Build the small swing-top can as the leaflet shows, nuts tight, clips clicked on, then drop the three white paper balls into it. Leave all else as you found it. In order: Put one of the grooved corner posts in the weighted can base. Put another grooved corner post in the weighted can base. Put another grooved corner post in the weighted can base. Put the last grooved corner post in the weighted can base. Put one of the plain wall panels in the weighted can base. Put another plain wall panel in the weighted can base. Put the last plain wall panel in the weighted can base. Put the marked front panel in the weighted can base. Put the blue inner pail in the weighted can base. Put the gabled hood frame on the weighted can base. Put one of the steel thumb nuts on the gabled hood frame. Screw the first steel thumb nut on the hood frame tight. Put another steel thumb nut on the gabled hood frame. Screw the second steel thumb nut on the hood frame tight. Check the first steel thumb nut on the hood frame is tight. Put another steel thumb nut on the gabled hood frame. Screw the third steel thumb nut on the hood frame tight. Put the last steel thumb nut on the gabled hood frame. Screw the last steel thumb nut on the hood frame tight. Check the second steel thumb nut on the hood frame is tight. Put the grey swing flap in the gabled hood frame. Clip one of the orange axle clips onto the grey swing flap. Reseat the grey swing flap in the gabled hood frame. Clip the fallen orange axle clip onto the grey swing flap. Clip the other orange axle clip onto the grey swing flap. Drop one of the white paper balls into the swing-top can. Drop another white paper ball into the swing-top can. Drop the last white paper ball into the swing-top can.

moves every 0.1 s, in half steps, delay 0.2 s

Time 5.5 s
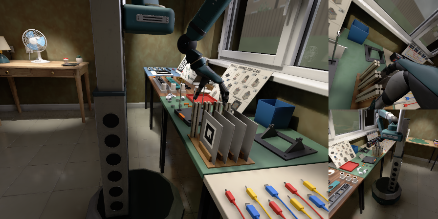C521 R551549421500600501592500460096t515488623i523606624m506606625e562419413

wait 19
Ri501500500m501500500
Ri502500500m502500500
hold
hold
hold
Ri501500500
hold
R504496498
R518486492
R533476487
R549464480
R560456477
R565454475
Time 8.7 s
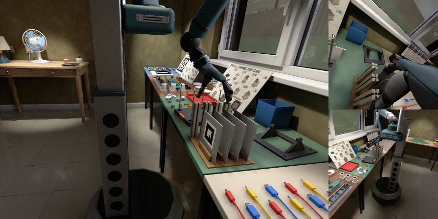C521 R555547420500600501592500460096t515488623i524605624m506606625e560413413

R567460481500496500500t500508501i500489501m500492500
R575472497497486501500t500511501i500485501m500488500
R583484513493478500500t500514501i500486501m500488500
R582498529490472501500t500512500i500489500m500488500
R580506542490468501500t500512500i500489500m500488500
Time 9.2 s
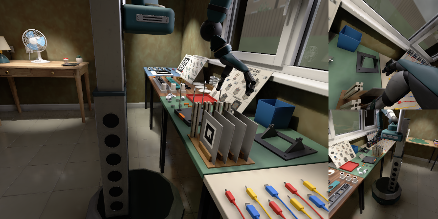C521 R573536415500600500594500465088t515494624i524596626m506600625e553396419

R581510547490468501500t500512500i500490500m501488500
R585512549490468501500t500513500i500489500m501488500
R587512550488468500500t500511500i500489500m500488500
R587512550489470498500t500510500i500495500m500489500
R587510550489472498500t500502500i500495500m500495500
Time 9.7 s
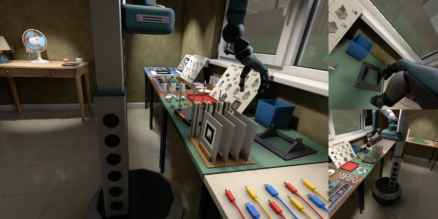C521 R593537423499600491600500490056t515511624i524581626m506583625e557397430

R581510547489474498500t500502500m500497500
R565508540492480498500
R544506528494486499500t500508499i499495499m500495499
R520502514t500501500i500499500m500499500
Rt500501500i500501500
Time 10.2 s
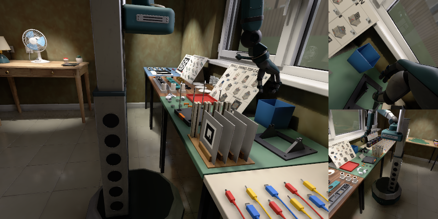C521 R616540435503598481599500517037t515520624i524571626m507572625e562404439

hold
Ri500501500
B498500500
B490500500
B477500500
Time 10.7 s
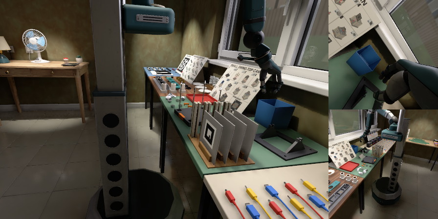C521 R620541438504598480598500521033t515523624i524571626m507570625e563405440

B463500500
B451500500
R497498501 B444500500
B441500500
B443500500
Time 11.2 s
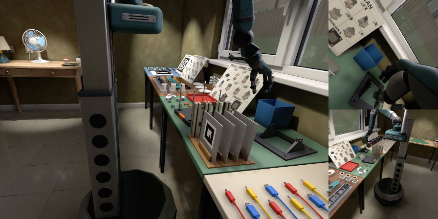C521 R608541436504598480598500521033t515523624i524571626m507570625e548405437

R500500500500500500500 B448500500
B456500500
B468500500
B483500500
hold
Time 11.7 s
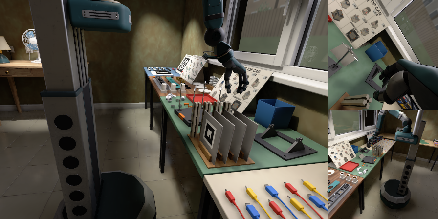C521 R576541430505598480598500521033t515523624i524571626m507570625e519405432

hold
hold
hold
hold
hold
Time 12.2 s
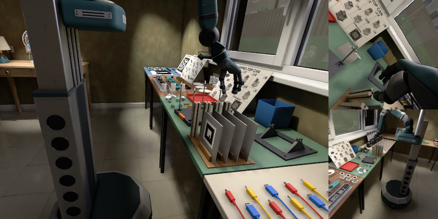C521 R573541429504598480598500521033t515523624i524571626m507570625e515405431

hold
hold
hold
hold
hold
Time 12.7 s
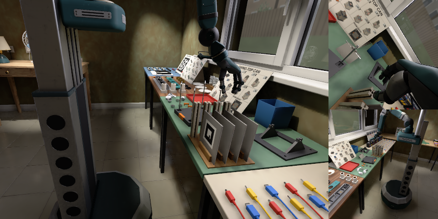C521 R572541429504598480598500521033t515523624i524571626m507570625e515405431

hold
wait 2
R501528487500502500500
R502556476500504500500
R502556480
R501540491
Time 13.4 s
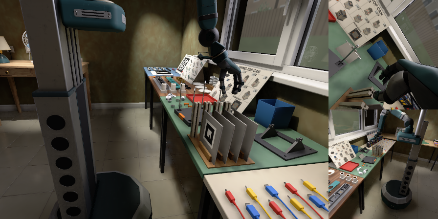C521 R573541428505598480598500521033t515523624i524571626m507570625e516407430

R498530496
R498526499
R500516500500500500500
R500506500
hold
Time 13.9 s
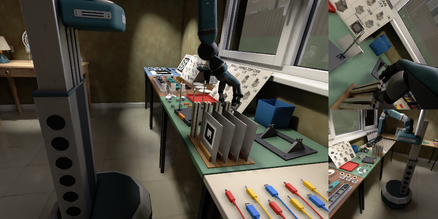C521 R573554425504598479598500519033t515523624i524571626m507570625e520417429

Rt500505500i500494500m500495500
hold
Rt500505500i500494500m500495500
Rt500504500i500495500m500495500
Rt500504500
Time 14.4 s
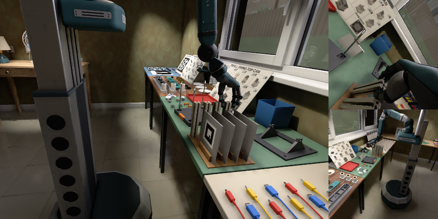C521 R573555425504598479598500519026t515526624i524567626m507567625e520418429

Rt500503499i500497499m500498499
Rt501513497i499494498m500496498
Rt502521493i498491497m499492496
Rt502522493i498490497m499491496
Rm499490496
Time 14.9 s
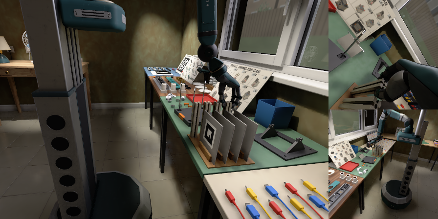C521 R573555425504598479598500519020t515528624i524563625m507564625e520418429

Rt502521493i499488496m500489496
hold
hold
R500484500t502520494i498489497m499490496
R500466500
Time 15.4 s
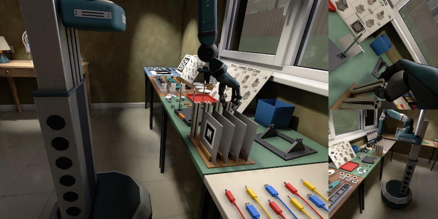C521 R573555425504598479598500519018t515530624i524562625m507563625e520418429

R500444500t502518494i498491497m499491496
R500426500t502517495m499492497
R501412503t501516495i499492497
R501406510500498500500t501515496m500493498
R502406529500494500500i499492498
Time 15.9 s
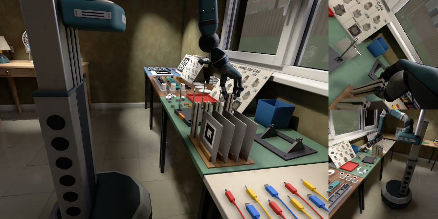C521 R573544425504598479598500519018t515529624i523562625m506563625e516408429

R503412550500490500500m500493497
R505422568499486502500
R507428576499484502500t501514496i499493498
R507430580500484500500t501513496m499494498
R506430582500484500500i499494498
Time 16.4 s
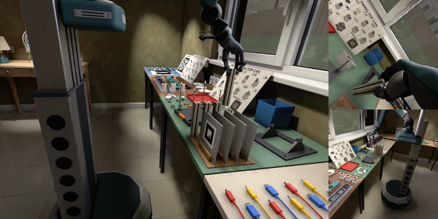C521 R574520435506598479596500527019t515529624i524562626m507563625e505388435

R507430583500484500500
R508436581499484502500
R506464570501486503500t502515496i499492498m500493497
R504498553502490501500
R502528529t502516495
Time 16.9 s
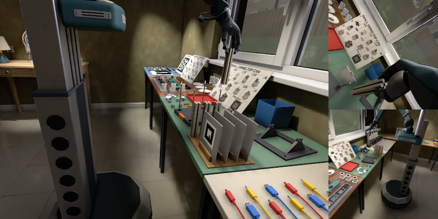C521 R576501456509598480591500542019t515529624i524563626m506563625e494378444

R500542512i499492497
R501530503
Rt501515496
hold
Rt501516495
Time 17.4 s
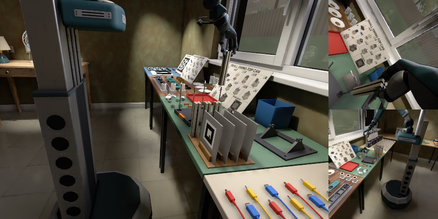C521 R576506463509598481589501546019t515529624i524562626m506563625e497382447

Rt502517495m500492497
R500500500i499492498
hold
hold
R499502497501500498500
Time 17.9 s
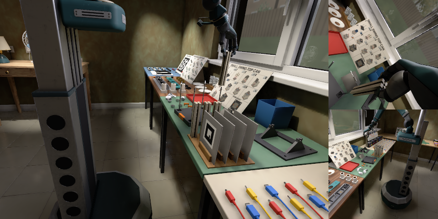C521 R576506464509598481589500545019t515529624i524562625m507563625e498382447

R500504496501502498500
R499506497501502498500t502516495m499493497
R501508498
R500508500t502515496
R500506500
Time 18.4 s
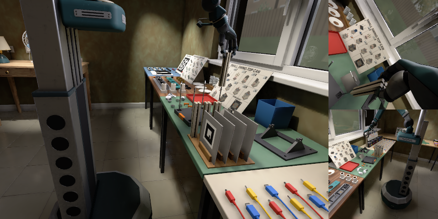C521 R576507463510598482589499545019t515529624i524562626m507563625e498382447

R500506500
R500506500t501515496
Rm500494498
hold
hold
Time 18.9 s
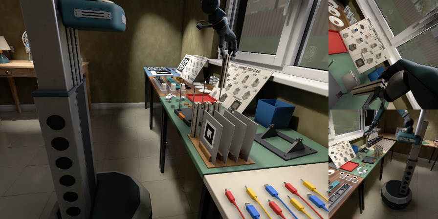C521 R576509463510598482589499545019t515529624i524562626m506563625e499384447

R500526500
R501552503
R501564503503504502500
R500566500505506503500
R499566497506508501500t502514496i499493498
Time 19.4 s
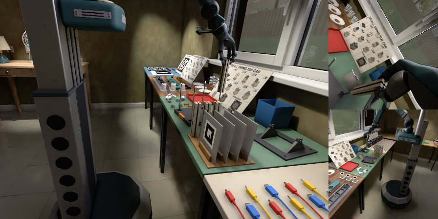C521 R576517463510598482590499544019t515529624i524562626m507563625e503387448

R501568498508510502500
R502570501508512502500
R500570500508512502500
R501568498508510502500
R500566500506510501500t502514496
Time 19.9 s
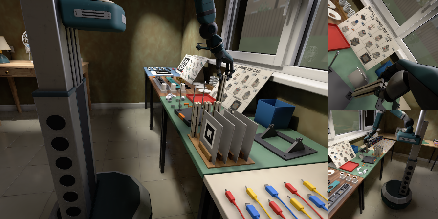C521 R576536463506599488593499536019t515529624i524562626m507563625e512401449

R502556501504506500500m499495498
R502544501
R502528501
R501516503
R501512503
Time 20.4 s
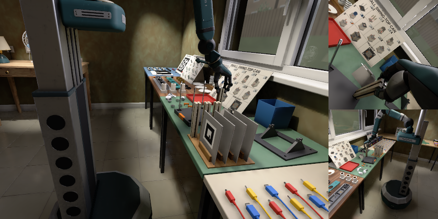C521 R576551463504600491595499530019t515528624i524562626m506562625e518415450

R502510501
R502506501
R502502501502502501500
Rt502516496
R499500502500500500500i498493498
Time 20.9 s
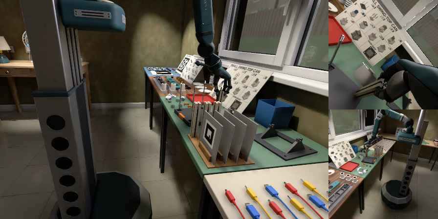C521 R576553463504600491595499530019t515528624i524562625m506562625e519418450

hold
hold
R502502501
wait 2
Rt502512497i500495498m500496499
Rt501504499i500498499m500499499
Rt500499500i500501500m500501500
Rt500497500i499503500m500503500
Rt500496500i499506500m500505500
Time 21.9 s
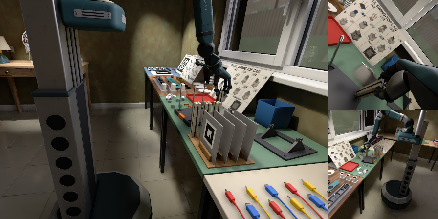C521 R576553463504600492595499530019t515528624i524562625m506563625e519418450

Rt500494500i500509500m500507501
Ri501507500
Rt500499500
hold
Rt500502500
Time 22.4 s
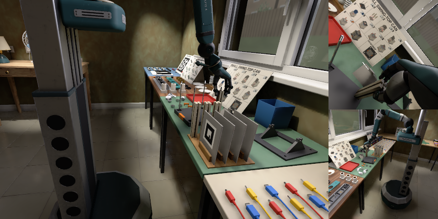C521 R577554463504600492595499530034t515521625i523571625m506570625e519418450

hold
Ri500499500
hold
R500496500
R500484500
R500470500
R500450500
R498432499
R500416500
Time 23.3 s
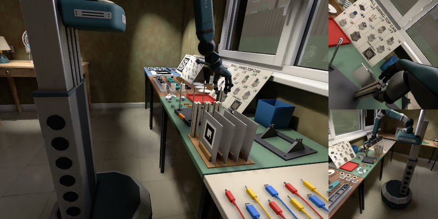C521 R577550463504600492595499530033t515523625i524570625m506570626e518415450

R499406497
R495406488497500501500
R488412472496500500500
R478434446494500499500
R470460420490502497500
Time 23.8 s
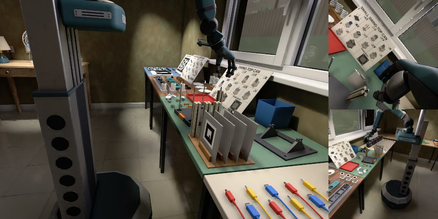C521 R576528462504600491595499530033t515523625i524570625m506570626e509396448

R466482404488502497500
R463498400488504497500
R463514400488504497500
R466528404487504499500
R473550422488502500500
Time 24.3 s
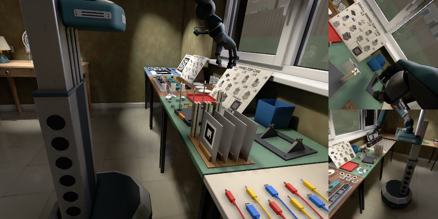C521 R569517444507598483596499529033t515523625i524570625m506570626e502385438

R481570445491502499500
R491582467
R496584484
R497570494
R498550499
